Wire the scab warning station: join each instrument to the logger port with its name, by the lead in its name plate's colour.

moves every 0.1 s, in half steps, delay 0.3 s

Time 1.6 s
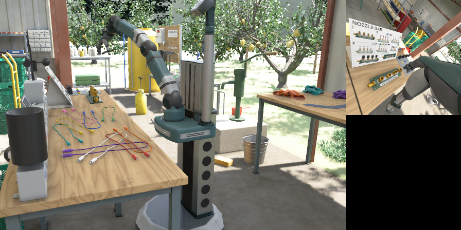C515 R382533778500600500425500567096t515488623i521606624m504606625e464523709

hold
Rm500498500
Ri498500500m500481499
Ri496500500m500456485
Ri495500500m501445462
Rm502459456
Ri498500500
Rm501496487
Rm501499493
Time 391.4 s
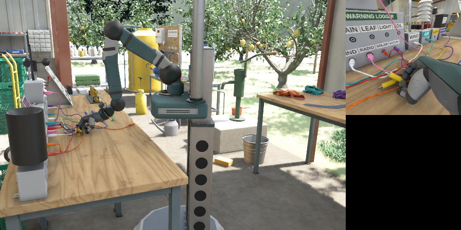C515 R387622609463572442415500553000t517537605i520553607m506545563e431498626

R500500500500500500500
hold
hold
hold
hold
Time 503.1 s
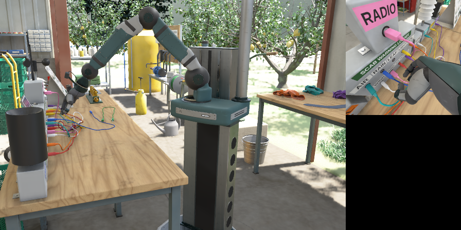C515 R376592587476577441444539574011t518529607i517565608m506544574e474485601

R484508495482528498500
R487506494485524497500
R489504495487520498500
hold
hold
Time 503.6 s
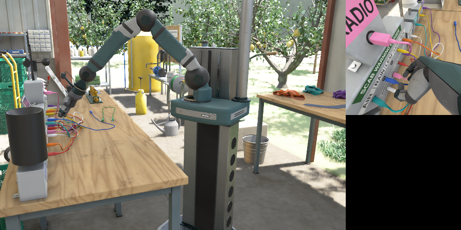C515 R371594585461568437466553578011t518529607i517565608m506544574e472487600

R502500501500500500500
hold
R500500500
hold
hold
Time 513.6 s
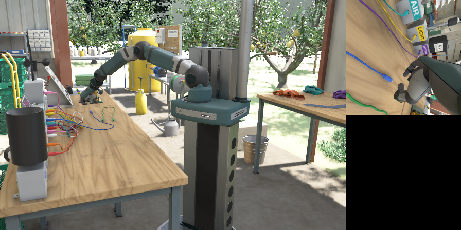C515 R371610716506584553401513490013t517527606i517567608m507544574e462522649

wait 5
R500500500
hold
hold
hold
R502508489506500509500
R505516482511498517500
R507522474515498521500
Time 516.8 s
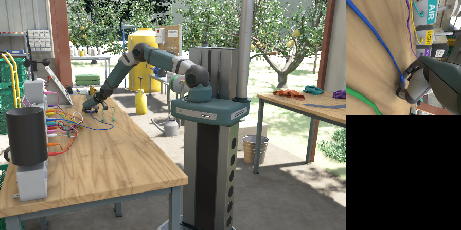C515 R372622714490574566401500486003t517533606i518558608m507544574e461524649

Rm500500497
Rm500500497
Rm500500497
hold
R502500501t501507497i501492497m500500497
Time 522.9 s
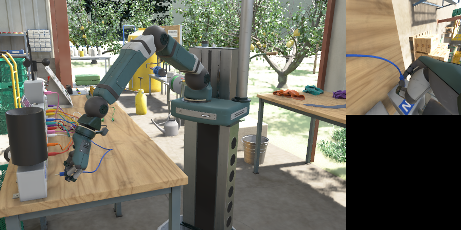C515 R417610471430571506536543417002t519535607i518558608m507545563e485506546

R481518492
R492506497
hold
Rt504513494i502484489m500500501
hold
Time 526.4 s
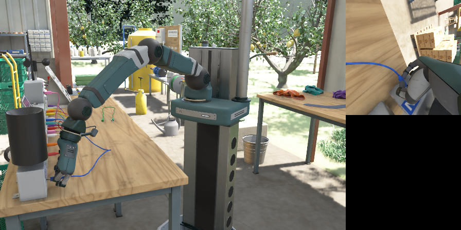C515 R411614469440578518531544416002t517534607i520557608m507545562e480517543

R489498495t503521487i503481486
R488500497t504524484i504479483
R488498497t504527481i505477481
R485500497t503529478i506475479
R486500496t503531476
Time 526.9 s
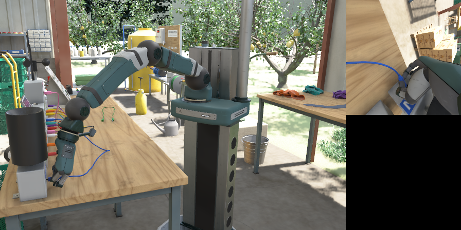C515 R410613468440578519531544415002t518534607i519557607m507545562e479519542

R483500496
R485502497500502500500i506477483
Rt503531474i505478486
R498506496500500500500t503526479i502486498
R503506495t504529477i501490503
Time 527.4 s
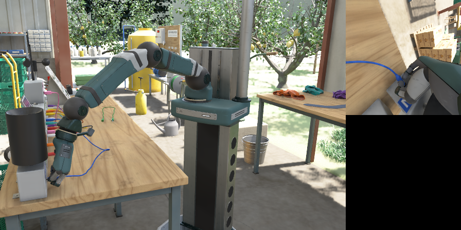C515 R407612467440578519530544415000t520538606i521549600m507545562e479521542

hold
R501508496i501492499m500500501
R499504497t502521484i499501504m500499503
R498500499t500503494i496518512m500499504
R499498502t499489499i495528514m500497508
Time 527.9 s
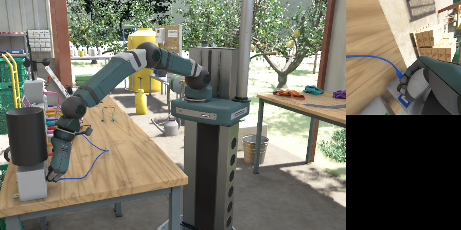C515 R407612468440578519529543415000t519541607i523535593m507545562e478521542

R501498503499500502500t499487499i495524512m499499509
R509500504497494505500i496521510
R516506505495488511500i498512505
R518512505495484516500i498509504
R515508507495486516500i499503502m500500501
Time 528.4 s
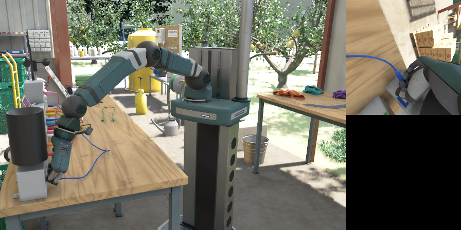C515 R407611467439577518530543415003t518532606i519557604m506543572e478520542

R508508505496492509500i500499500
R502508501
R502508497500498500500
R501504498
hold
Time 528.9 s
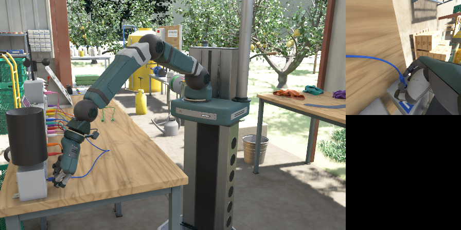C515 R410613468430571508534543416011t517529606i517566608m506543574e481514544

hold
hold
hold
hold
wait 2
R502502501
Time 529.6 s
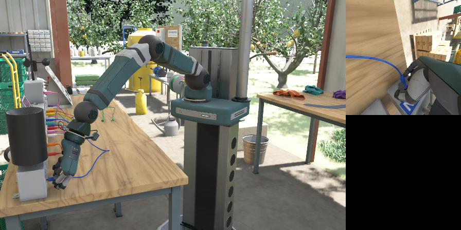C515 R410614468430571508534543416011t517529606i517565608m506543574e481514544

Rt500505500i501495500
hold
R500500500i500495500
Ri500495500
Rt500496500i500495500
Rt500496500i501494500
Rt500500499i500499499
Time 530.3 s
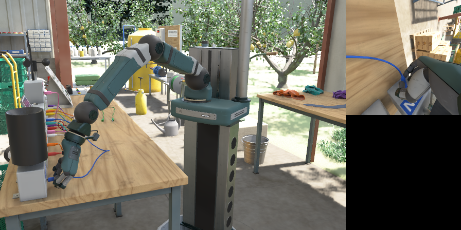C515 R410614468430571508534543416004t517533607i518560608m506543574e481514544

Rt501504498i501498497m500500498
Rt501506498i501497497m500500497
Rm500500497
Rt500504499i501495498m500500497
Rm500500497
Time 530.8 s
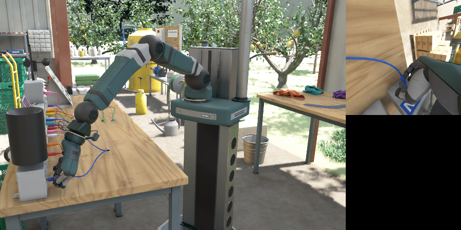C515 R410614468430571508534543416003t518532606i519557607m506543573e481514544

Ri501494498m500500497
Rt500504498m500500497
hold
Ri500494497m500500497
hold
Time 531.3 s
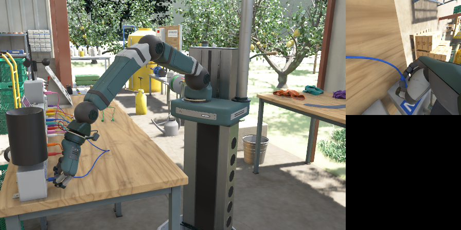C515 R410614468430571508534543416001t518534606i519557608m506543568e481514544

Rt500507497i501492495m500501498
R496498499t502516491i504483489
R492496497t504525483i506476480
R489496495t504528480i507474477
R487494494499502502500t504529479i507473476m500501499
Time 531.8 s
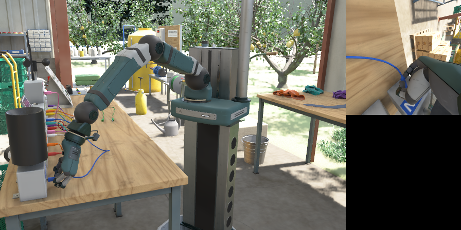C515 R410614468430571508534543417001t517534606i518557608m506544565e481514544

R486494496t504528481
R485494493i506474478
R484494492t503526483m500500499
R482494491
R490484489t503525481i506477479
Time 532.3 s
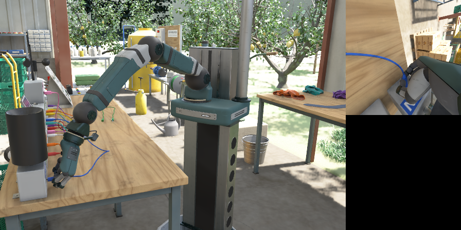C515 R409615468430571509534543417000t519537604i519556607m506545564e480515543

Ri506476479
Rt503526480i506476478
Rt503527478i506475476
R497488491t503527478
R499494494t501520486i504484484m500500502
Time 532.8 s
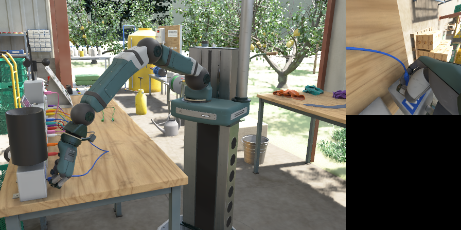C515 R407615468430571509534544417000t520540605i520550607m506545563e479517543

R503500499500500500500t499503497i500502496m500499504
Rt498487501i498516500m500497508
Rt498486501i498517500m500499509
R505494496t498485502i498514501m500500507
R508492498t499493501i499506501
R520480499500498500500t500498500
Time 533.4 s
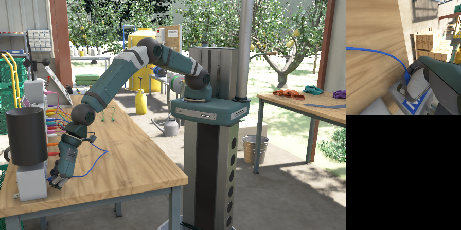C515 R407616468430571509534544416000t519539605i519554606m506543567e479517543

R533466497m500500501
R540456500495506492500t500501500
R543456504492520487500
R536462507488528482500i500499500
R528470509488532482500t500501500
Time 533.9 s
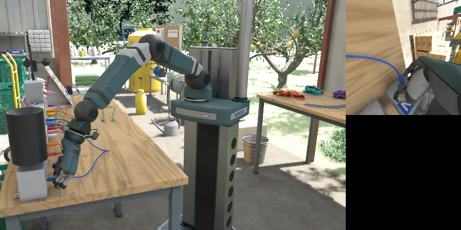C515 R411612467430571508535543417015t518526606i517568608m506543574e482512544

R522476510489532481500t500507498i501493497m500500499
R520476510489532481500t500502500i500497500m500501500
R520476510488532482500t501509497i502491496m500500498
R521478509488532482500t500498501i500501501m500500501
R521478509488532482500t500498501m500500501
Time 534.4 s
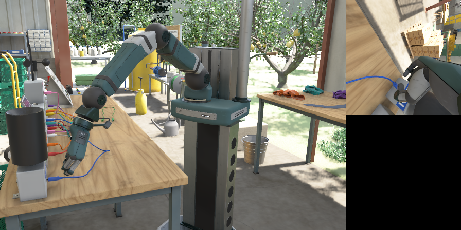C515 R420603469443581515520531407012t518528606i517566607m506543574e486503547

R521478509489532481500
R521476509488534482500
R521476509488532482500
R519478508488532482500
R519478508488532482500
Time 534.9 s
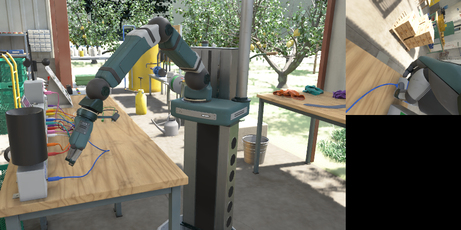C515 R426598472462590519496519402009t518529606i518564607m506544574e489497550

R519478508489532481500
R519478508489532481500
R519480508488532482500
R516482505488532482500
R516482505488532482500
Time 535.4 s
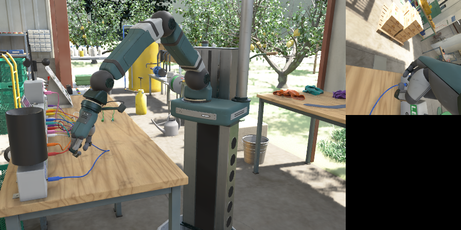C515 R432592474482597517470511405010t518529606i518565608m506544574e492492554

R514484504489532483500
R512486503489532483500
R511490505490534482500
R508490503488534482500
R508490503488534482500
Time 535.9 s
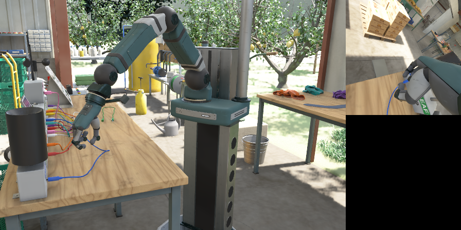C515 R437588475501600509445508417010t518529606i518565608m506544574e494488557

R505492503489532483500
R503494502489532483500
R502496501489532483500
R502498501489532483500
R500498500489534483500
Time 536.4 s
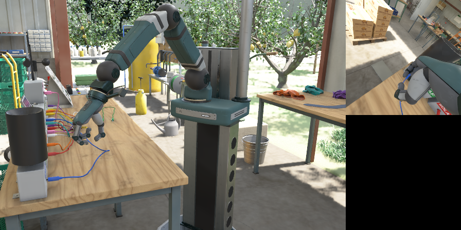C515 R440585475517598496425510435010t518529606i518565608m506544574e496485559

R499500502487534484500
R497502501488534485500
R494502501489534483500
R493504500489534483500
R491506499488534485500
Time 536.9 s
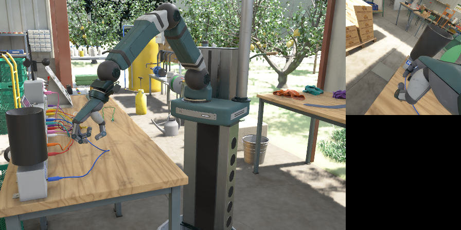C515 R441584475528594479411517458010t518529606i518565608m506544574e496485560

R491508499488532485500
R488510500489532483500
R488510500489534483500
R486512500488534485500
R486514500488534485500
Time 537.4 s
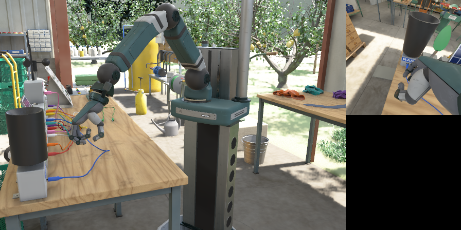C515 R439585474531587461405527484010t518529606i518565608m506544574e495485560

R484514499490532486500
R488508500494520491500
hold
R499500502
hold
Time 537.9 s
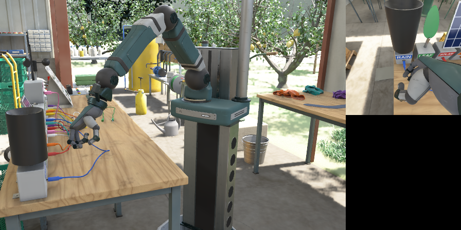C515 R436588473529578444409540508010t518529606i518565608m506544574e493487559

hold
hold
R493506500494514494500
R486514500492528487500
R480520501489534483500
R480522501488534485500
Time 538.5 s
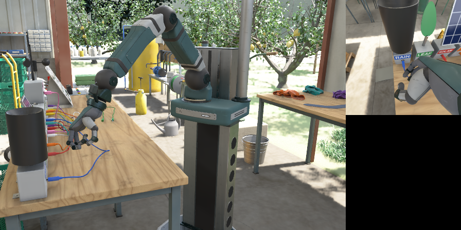C515 R435589473528576442410541511010t518529606i518565608m506544574e493487559

R479522503488534485500
R479522503488534485500
R478522505488534485500
R478522505488534485500
R478524507488534485500
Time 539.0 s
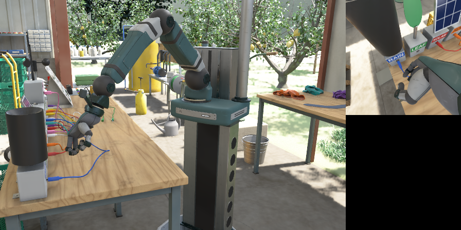C515 R430593473518567428423555532010t518529606i518565608m506544574e490490557

R478524507488534485500
R478524507488534485500
R480524509488534485500
R480524509488534485500
R479526510488534485500
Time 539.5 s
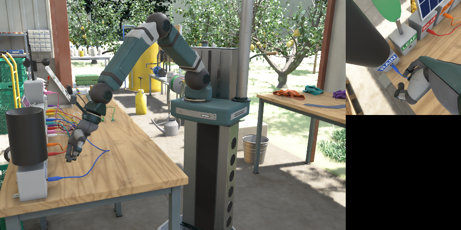C515 R424599473502558418443568546010t518529606i518565608m506544574e487494555

R480526509489534488500
R480526506489532488500
R482528502490528489500
R481526497492524490500
R484526485494514494500
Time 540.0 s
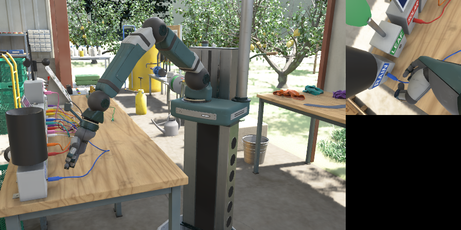C515 R418605475484550415467579552010t518529606i518565608m506544574e484498554

R488522475
R494514480
R497504491500500500500
hold
hold
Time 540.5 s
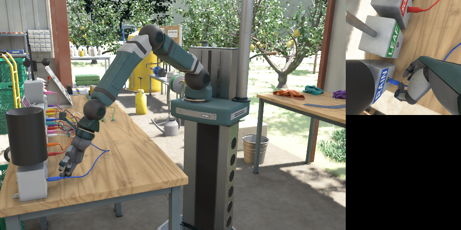C515 R414611472475547415479583552010t518529606i518565608m506544574e481505550

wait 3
R500504493
R498510484
R496512481500498500500
R495510482
R497508486
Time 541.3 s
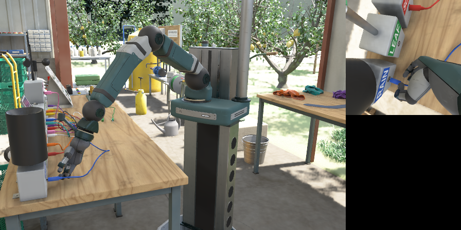C515 R413612471475546415479583552010t518529606i518565608m506544574e480506549

R499506487
R498504492
hold
hold
Rt500505500i500495500
